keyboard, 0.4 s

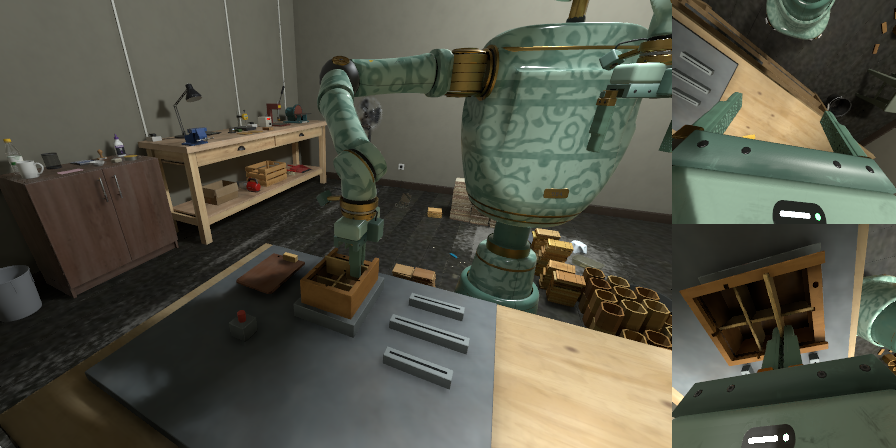R 40 329 511, 0 100 0, 46 0 89, 3. L 500 88 517, 0 100 0, 100 0 -5, 110. Base. Camera 1274, 0 41 91, 100 1 0

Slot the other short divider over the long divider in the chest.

R> d1 f8 w1 x3
